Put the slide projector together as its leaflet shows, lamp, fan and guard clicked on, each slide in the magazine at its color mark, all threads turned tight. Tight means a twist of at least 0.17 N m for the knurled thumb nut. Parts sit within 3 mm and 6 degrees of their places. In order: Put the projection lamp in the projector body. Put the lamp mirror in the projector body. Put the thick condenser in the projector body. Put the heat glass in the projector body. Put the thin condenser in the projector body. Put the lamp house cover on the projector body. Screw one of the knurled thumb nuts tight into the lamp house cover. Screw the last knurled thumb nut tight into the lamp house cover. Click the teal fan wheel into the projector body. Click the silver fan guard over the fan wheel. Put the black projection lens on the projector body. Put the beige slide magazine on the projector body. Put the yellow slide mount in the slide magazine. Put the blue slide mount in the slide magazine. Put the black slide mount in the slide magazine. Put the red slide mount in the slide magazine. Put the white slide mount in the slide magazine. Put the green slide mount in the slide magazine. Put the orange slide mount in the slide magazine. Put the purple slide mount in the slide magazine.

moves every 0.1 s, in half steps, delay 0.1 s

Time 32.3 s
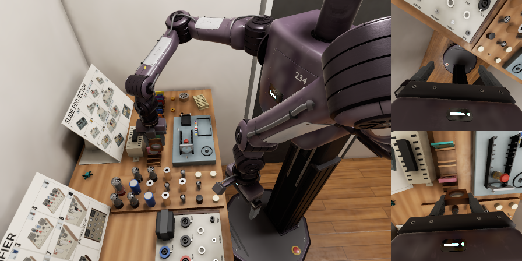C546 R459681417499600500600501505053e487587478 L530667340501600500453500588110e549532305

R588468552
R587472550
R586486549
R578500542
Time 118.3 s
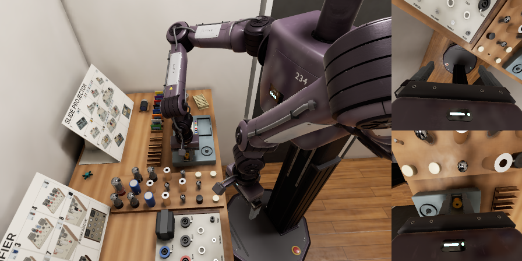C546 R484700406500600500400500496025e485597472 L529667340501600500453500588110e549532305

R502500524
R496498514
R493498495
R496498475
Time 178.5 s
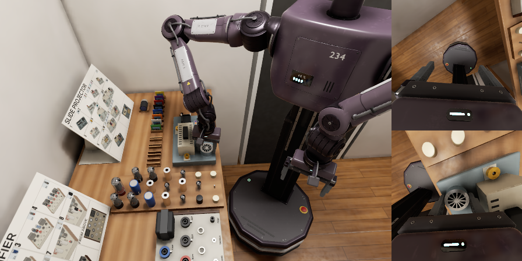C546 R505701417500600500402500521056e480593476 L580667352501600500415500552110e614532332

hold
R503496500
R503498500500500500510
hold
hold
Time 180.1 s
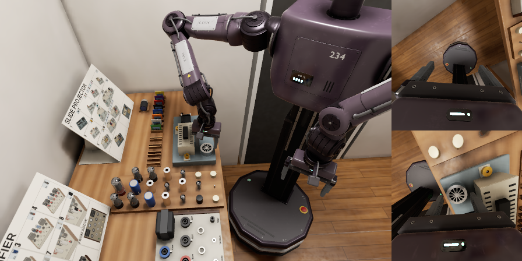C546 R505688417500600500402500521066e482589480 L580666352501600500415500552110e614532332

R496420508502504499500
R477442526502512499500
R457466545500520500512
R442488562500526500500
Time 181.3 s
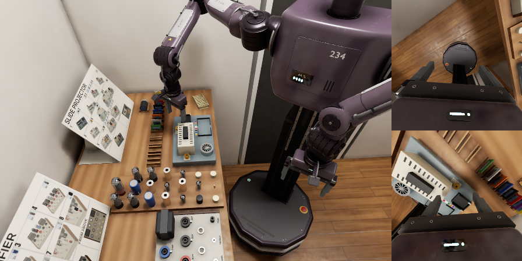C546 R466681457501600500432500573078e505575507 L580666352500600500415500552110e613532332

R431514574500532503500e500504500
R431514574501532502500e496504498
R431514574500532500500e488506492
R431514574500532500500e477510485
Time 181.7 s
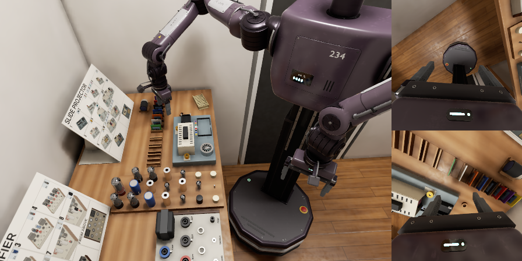C546 R452685472501600500450501586078e505576507 L580667352501600500415500552110e614532332

R429512575501532502500e476510483
R430514572501532502500
R434514574501532502500
R430512572500532503500
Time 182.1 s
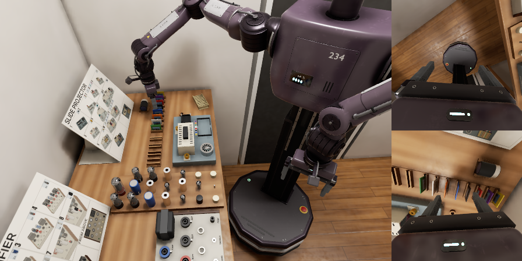C546 R436688488501600500473500596078e498579502 L580666352501600500415500552110e614532332

R433520572501530502500
R440532566501528502500
R450538556501524502500
R468536534501514502500
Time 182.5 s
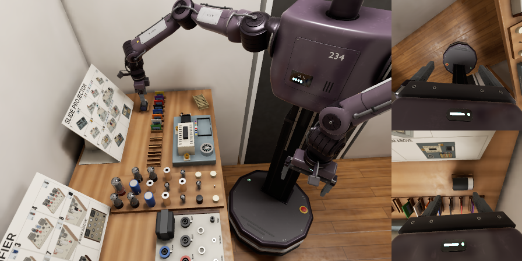C546 R421696503501600500495500600078e487586490 L580666352501600500415500552110e614532332

R490528513
R503516503
R504502502
hold
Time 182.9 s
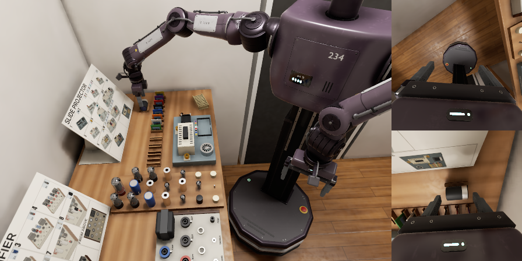C546 R420700504500600500496500600078e485589486 L580666352500600500415500552110e615532332

hold
R504510499
R504522499
R506526501
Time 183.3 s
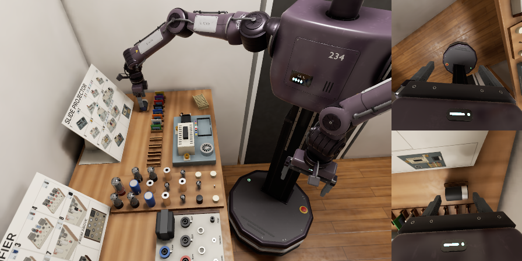C546 R420702504500600500496500600078e485591485 L580666352501600500415500552110e614532332

R506528501
R504526499
R503520500
R503512500
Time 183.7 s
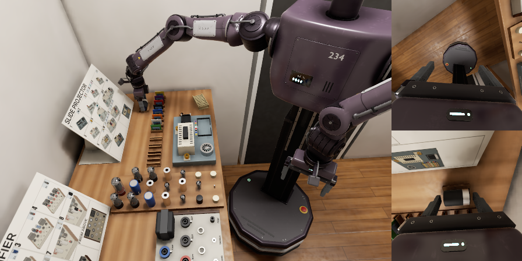C546 R421709504500600500496500600078e484594482 L580666352501600500415500552110e614532332

hold
hold
R506496501500502500470
hold
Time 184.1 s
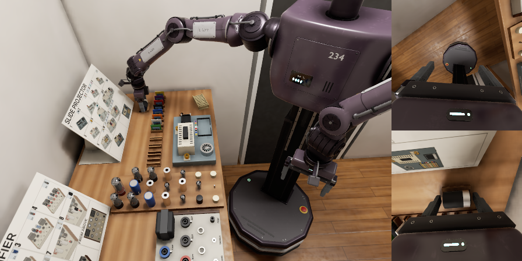C546 R421709504500600500496500600078e483595482 L580666352501600500415500552110e614532332

R503496500
hold
hold
hold
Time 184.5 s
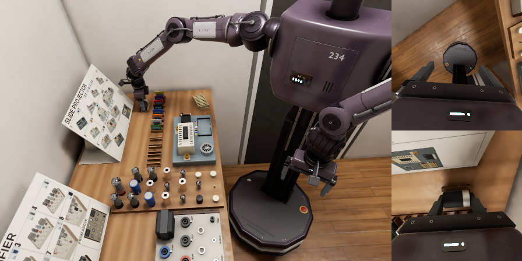C546 R421709504500600500497500600059e483595482 L580666352501600500415500552110e614532332

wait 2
R504484499
R504466499
R504444499
R512430496
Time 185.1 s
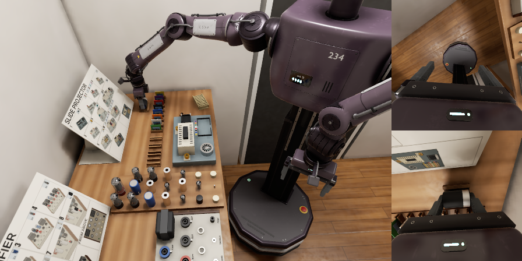C546 R421701504500600500497500600059e485590485 L580666352501600500415500552110e614532332

R536436481
R562448465
R578462453e557468567
R585474446e558482556
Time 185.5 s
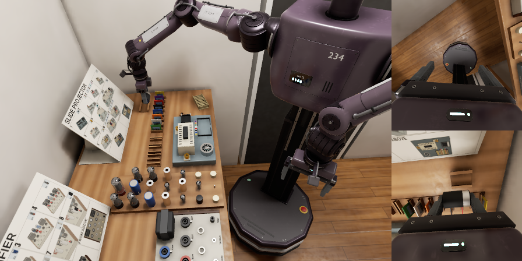C546 R432691497500600501496499600059e496581500 L580666352501600500415500552110e614532332

R588484444
R587488445500498500500
R587488445
R587486445e543490527
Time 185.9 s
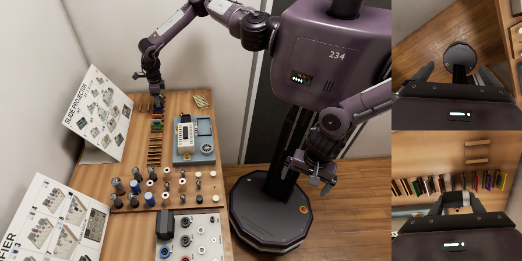C546 R451688485499600501495499600059e508577509 L580666352501600500415500552110e614532332

R588486447e540496524
R588488447
R588492447
R585498446e516498507
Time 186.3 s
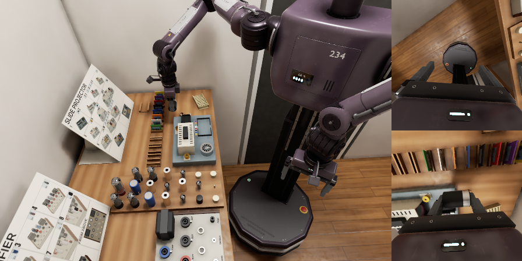C546 R472686472500600501496499600059e516575514 L580666352500600500415500552110e614532332

R570514456e505506503
R552530469
R529534485
R512530496
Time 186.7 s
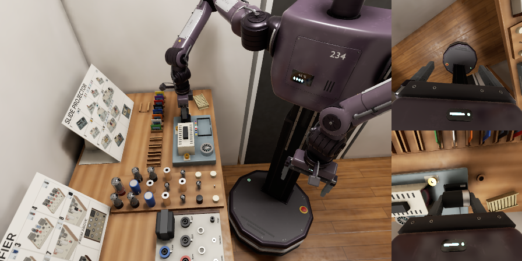C546 R481692466500600501495499600059e515576513 L580666352500600500415500552110e614532332

R503516500
hold
hold
hold
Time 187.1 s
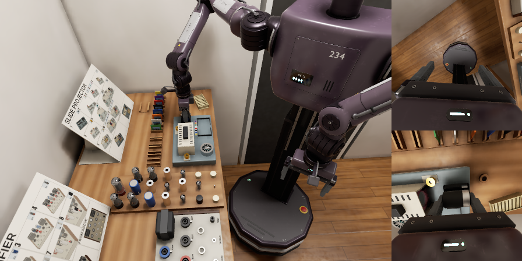C546 R481694466500600500496500600059e514576513 L580666352501600500415500552110e614532332

R503498500
hold
R501502502
R501504502500502500500
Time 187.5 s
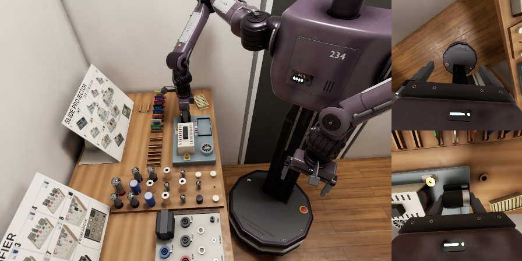C546 R481695466500600501496499600059e513576512 L580666352501600500415500552110e614532332

R503506500
R503508500
R503508500
R503508500
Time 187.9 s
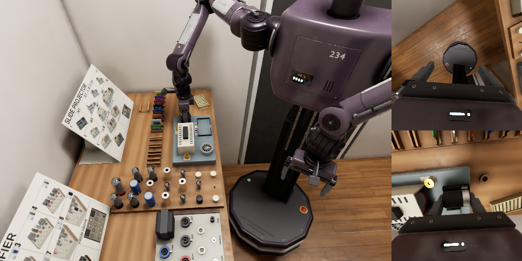C546 R481697466500600501496499600059e512577512 L580666352501600500415500552110e614532332

R503508500
R503504500
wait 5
R503500503
hold
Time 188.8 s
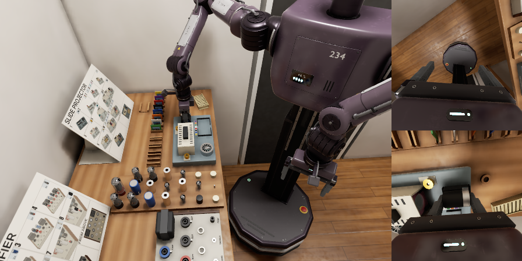C546 R481698466500600500496500600059e511577511 L580666352501600500415500552110e614532332

hold
R503498500500500500500
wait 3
R503498500500500500510
hold
hold
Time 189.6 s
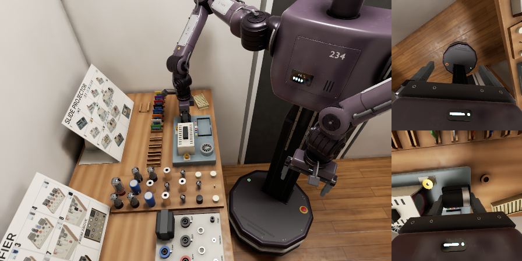C546 R481698466500600500496500600059e511577511 L580666352501600500415500552110e614532332

hold
hold
hold
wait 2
R503486500
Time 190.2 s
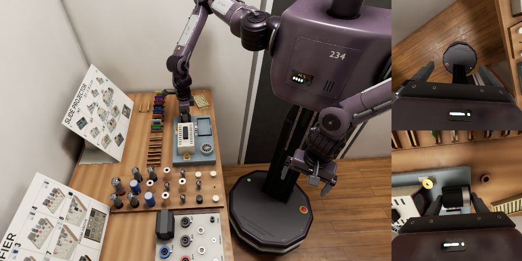C546 R481698466500600500496500600069e511577511 L580666352501600500415500552110e614532332

R503470500
R504454502
R505442506500504500500
R511450520500516500500e544488519
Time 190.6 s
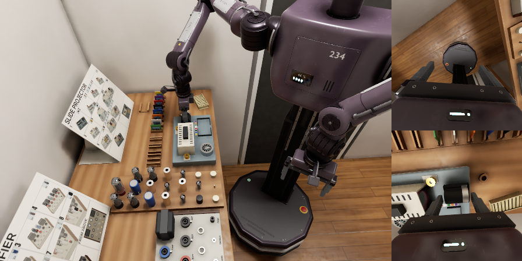C546 R481689466500600500498500600069e517574514 L580666352501600500415500552110e614532332

R517468537500530500500e553494521
R525490560500546500500
R532504574500558500505
R534514580500564500500
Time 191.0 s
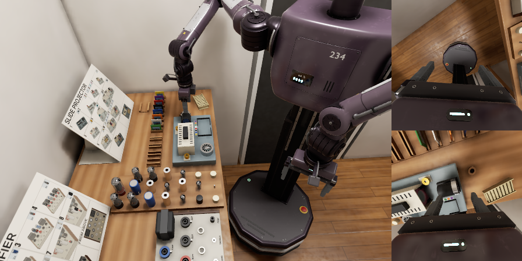C546 R486685478500600500531500595069e530572518 L580666352501600500415500552110e614532332

R535520582500566500500e546476506
R537522584500566500500e526460497
R535522585501566502500e508454491
R533526582501564502500e494462489
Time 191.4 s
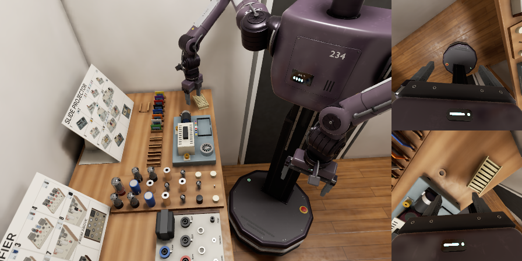C546 R493690497500600500573500568074e537564518 L580666352500600500415500552110e614532332

R532534577500562500500e481476489
R527542563500550500500e471496493
R521544545501534502500e461506493
R512540524501518502500e455512492
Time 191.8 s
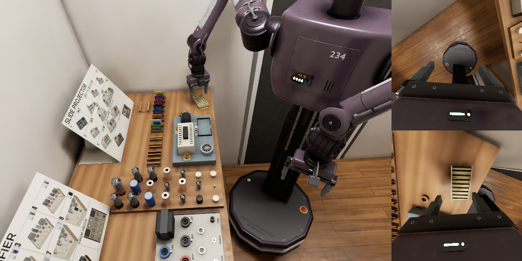C546 R499700511500600500594500535074e531562516 L580666352500600500415500552110e614532332

R505530509500506500500e468516495
R503514500
hold
R504498499
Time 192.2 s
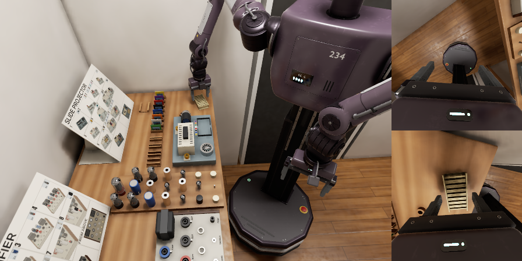C546 R499704512500600500595500533074e527564516 L580666352501600500415500552110e614532332

hold
R501502502
R500512500
R502522499
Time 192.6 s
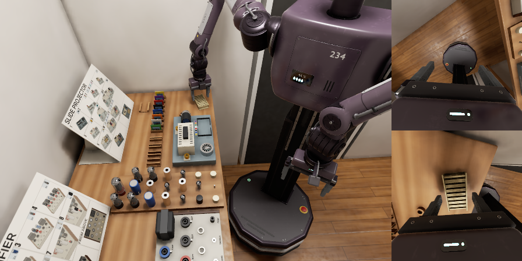C546 R499705512500600500594500533074e527565516 L580666352500600500415500552110e614532332

R502526499
R503524500
R503514500
hold
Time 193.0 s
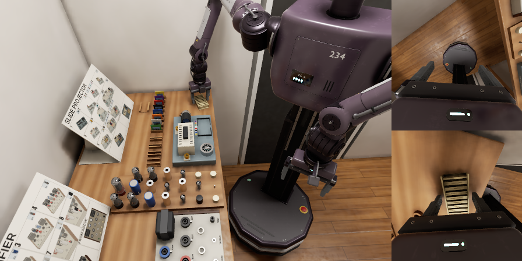C546 R499710512500600500594500533074e524569516 L580666352501600500415500552110e614532332

hold
R503498500500500500472
hold
hold
hold
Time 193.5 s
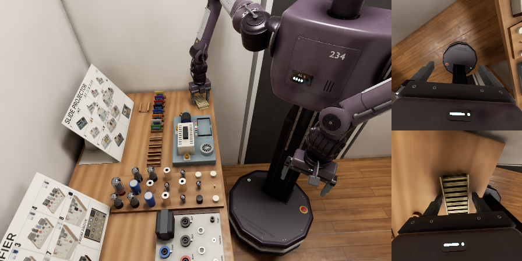C546 R499710512500600500594500533070e524569516 L580666352501600500415500552110e614532332

hold
hold
hold
hold
R503490500
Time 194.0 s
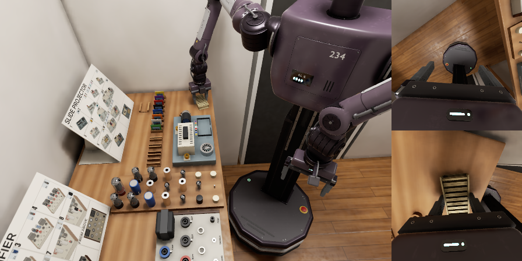C546 R499710512500600500594500533057e524569516 L580666352501600500415500552110e614532332

R503478500
R503464500
R503456500
R503462500
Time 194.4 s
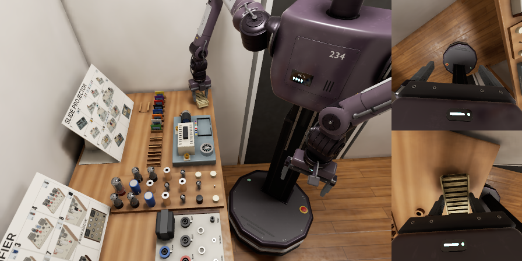C546 R499702512500600500594500533057e527563515 L580666352501600500415500552110e614532332

R503474500
R503488500
hold
hold
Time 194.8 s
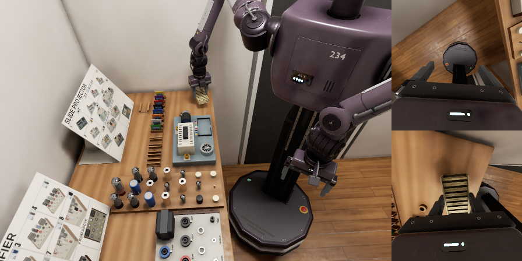C546 R499700512500600500594500533057e528561515 L580666352501600500415500552110e614532332

hold
B499500501
B493502511
B481504528
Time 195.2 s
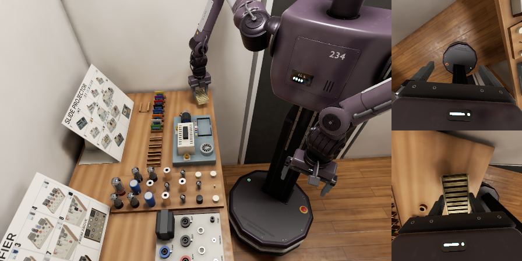C546 R498701510501600500594499535057e528561515 L582667352501600500413501550110e616532333

B471505544
B467506550
B469506545
B478504531
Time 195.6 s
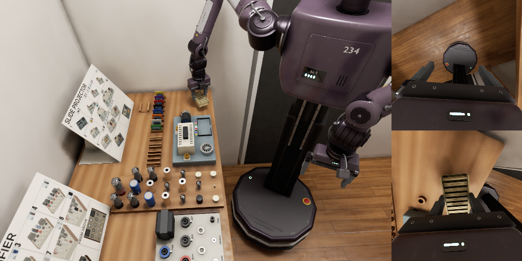C546 R499700506500600500588500547057e526561513 L603666360500600500408500539110e639532345

R493500495 B491502513
hold
hold
hold
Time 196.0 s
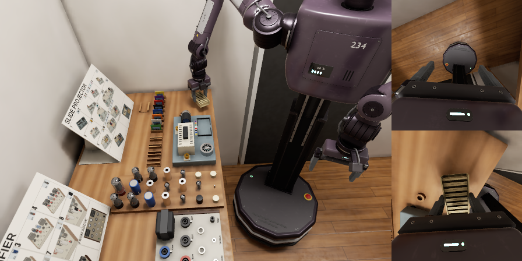C546 R497700504500600500587499549057e526561513 L604667361501600500407500536110e642532347

hold
hold
hold
hold
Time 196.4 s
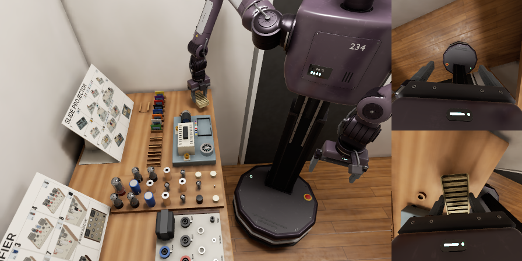C546 R498700505500600500587500549057e526561513 L605666361500600500407500537110e642532347

hold
hold
R503484500
R506468501500498500500e502470490
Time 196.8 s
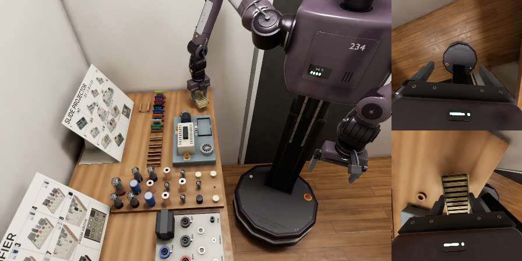C546 R498699504500600500587500549057e526560513 L605667361501600500407500537110e642532347

R505460493500486500500e488456476
R503458482500472500500e481452467
R505464468500454500500e478454464
R506470459498438501500e481464467
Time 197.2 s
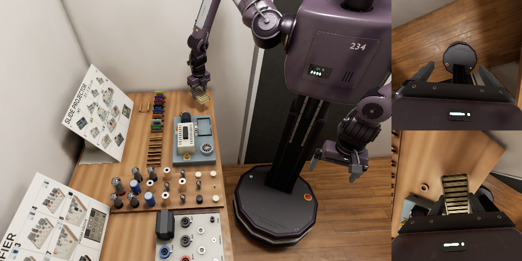C546 R498690499500600501571499571057e523550506 L605666361500600500407500537110e642532347

R508476455498432501500e484474474
R508480455500430500500e485482479
R508486455500430500500
R508488455499430498500
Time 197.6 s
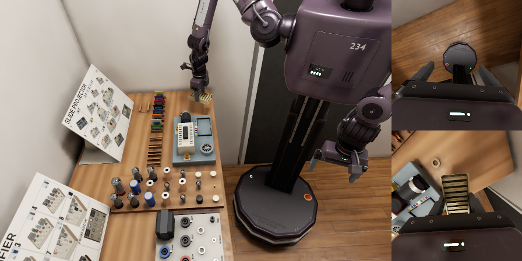C546 R500686489500600500524500597057e520545501 L605666361500600500407500537110e642532347

R506488457499432498500
R506488457500432500500
R508488455498430501500e490494485
R508488455498430501500e491496486
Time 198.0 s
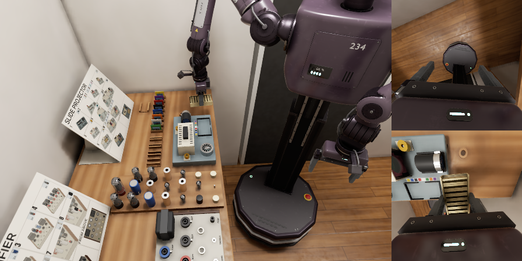C546 R500684480500600500477500597057e517542496 L605667361501600500407500537110e642532347

R506488457498432501500e487496484
R508488455500432500500e485498484
R508490455500432500500e485500484
R508490455500430500500e485502484
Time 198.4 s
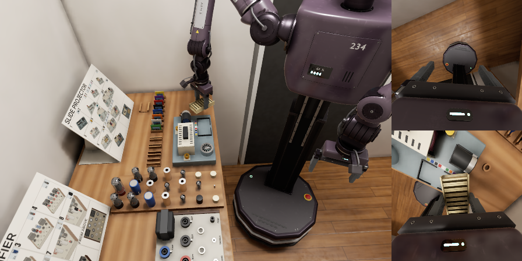C546 R501682470500600500431500572057e514541493 L605666361500600500407500537110e642532347

R508492455500430500500e484504487
R508494455500432500500
R506500457500432500500
R504506458500434500500
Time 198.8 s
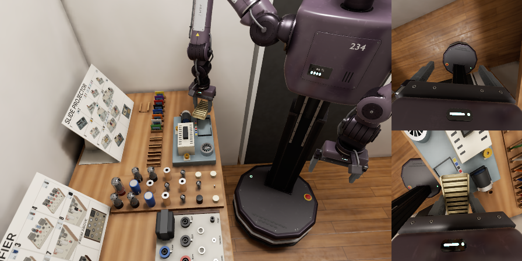C546 R502681460500600500404500527057e510543490 L605666361500600500407500537110e642532347

R507516464499446498500
R505528475497462500500
R504546489498480501500
R502558499
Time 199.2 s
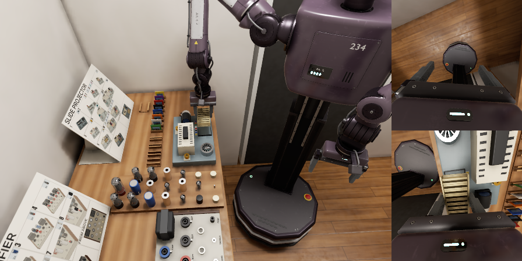C546 R503688454500600500400500496057e502551487 L605666361500600500407500537110e642532347

R503550500
R503534500500500500500
R504516502
hold
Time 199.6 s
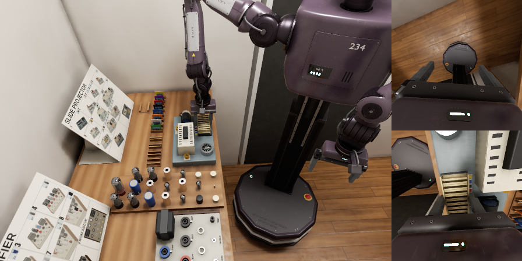C546 R503697454501600500400501496057e498559486 L605666361500600500407500537110e642532347

hold
hold
R501498502
R501500502
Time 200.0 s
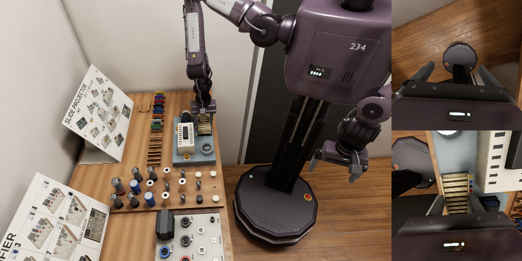C546 R503697454500600500400500496057e498559486 L605666361500600500407500537110e642532347

R503500503
R503504503
R503508503
R504508502
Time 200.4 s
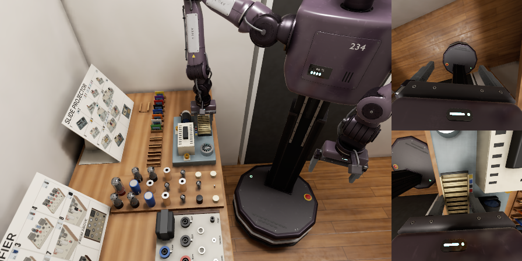C546 R503698454501600500400501496057e497560486 L605666361500600500407500537110e642532347

R503508500501498502500
R501508502
R503508500500500500500
R503504500
